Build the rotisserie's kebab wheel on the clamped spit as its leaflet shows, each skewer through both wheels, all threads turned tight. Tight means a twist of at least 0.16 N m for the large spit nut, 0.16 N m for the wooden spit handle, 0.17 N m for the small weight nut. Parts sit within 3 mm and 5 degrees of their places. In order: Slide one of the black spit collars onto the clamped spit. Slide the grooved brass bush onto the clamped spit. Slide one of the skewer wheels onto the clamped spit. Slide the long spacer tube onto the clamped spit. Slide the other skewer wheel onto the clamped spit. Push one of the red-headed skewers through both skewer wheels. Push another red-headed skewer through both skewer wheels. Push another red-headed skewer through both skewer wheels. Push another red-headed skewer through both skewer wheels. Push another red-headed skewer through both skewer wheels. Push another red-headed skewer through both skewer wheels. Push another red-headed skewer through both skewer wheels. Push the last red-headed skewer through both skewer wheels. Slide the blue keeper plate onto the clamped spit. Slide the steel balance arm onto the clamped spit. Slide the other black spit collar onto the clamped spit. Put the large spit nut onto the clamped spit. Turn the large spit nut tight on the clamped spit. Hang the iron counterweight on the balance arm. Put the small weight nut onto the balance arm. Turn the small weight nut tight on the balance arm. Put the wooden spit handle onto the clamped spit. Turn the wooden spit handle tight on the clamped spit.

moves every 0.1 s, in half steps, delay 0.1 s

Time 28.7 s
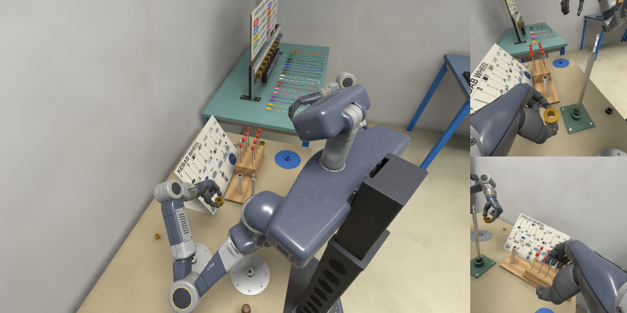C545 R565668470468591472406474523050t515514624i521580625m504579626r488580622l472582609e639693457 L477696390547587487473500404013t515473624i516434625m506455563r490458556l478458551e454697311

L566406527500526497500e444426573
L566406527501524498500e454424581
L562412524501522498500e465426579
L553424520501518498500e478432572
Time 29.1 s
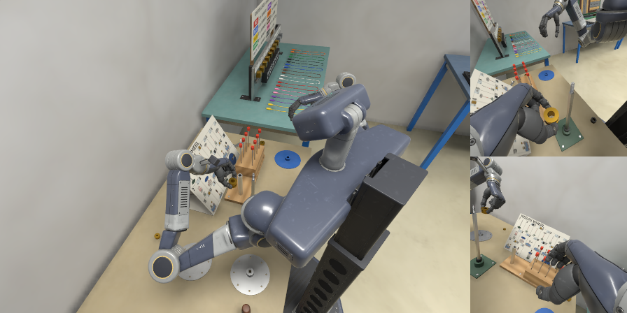C545 R565668470468591472406474523050t515514624i521580625m504579626r488580622l472582609e639693457 L491676396544587477455500411013t515473624i516434625m506455563r490457556l478458551e441680327

L542440515501516498500
L528458510501510498500
L517476504498506499500
L507490501
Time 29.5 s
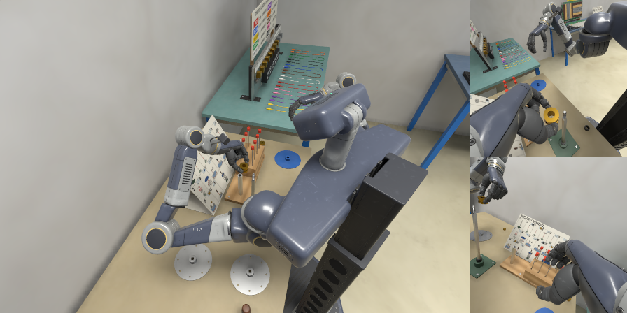C545 R565668470468591472406474523050t515514624i521580625m504579626r488580622l472582609e639693457 L501662400541587473444500417013t515473624i516434625m506455563r490457556l478458551e438668340

hold
L500498497501500498500
hold
L506502492
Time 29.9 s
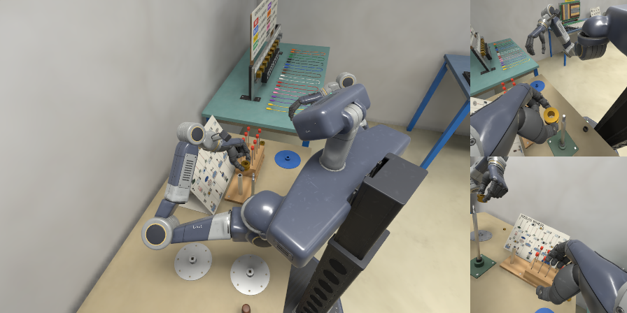C545 R565668470468591472406474523050t515514624i521580625m504579626r488580622l472582609e639693457 L502661400541587472443500418013t515473624i516434625m506455563r490457556l478458551e438667342

L521506483
L532506479
L531506481
L520508485498500499500
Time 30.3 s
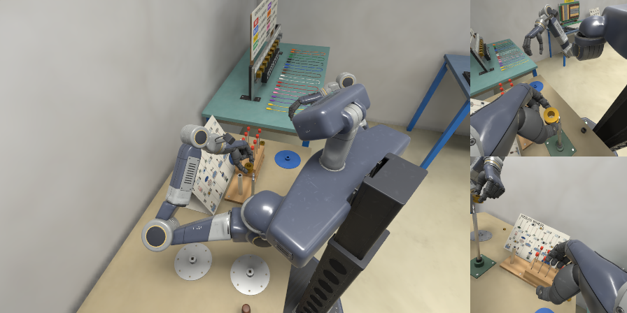C545 R565668470468591472406474523050t515514624i521580625m504579626r488580622l472582609e639693457 L506662398541587472443500418013t515473624i516434625m506455563r490457556l478458551e438668341

L509512492e500504490
L502518497
L501522498
L500526497
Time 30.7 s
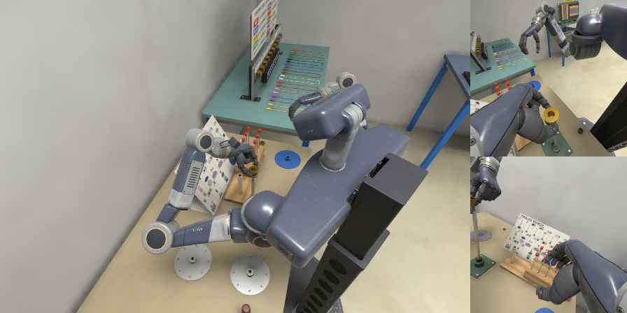C545 R565668470468591472406474523050t515514624i521580625m504579626r488580622l472582609e639693457 L508665396541586471443500418013t515473624i516434625m506455563r490457556l478458551e438670339

L500534497
L500544497t503488497
L501554498
L501564498e512548476
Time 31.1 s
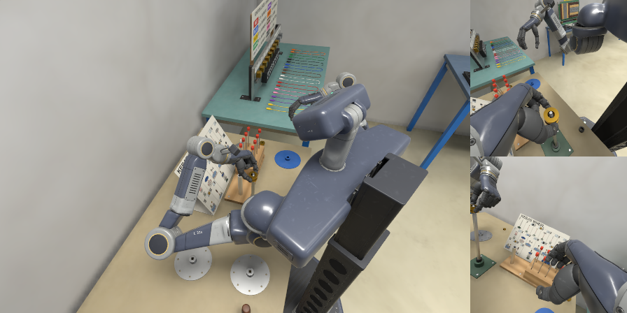C545 R565668470468591472406474523050t515514624i521580625m504579626r488580622l472582609e639693457 L508674396542586471443500418013t516473624i516434625m506455563r490457556l478458551e440679337

L500578497e518556471
L500588497e525564469
L500590497e531566468
L500590497e533560465
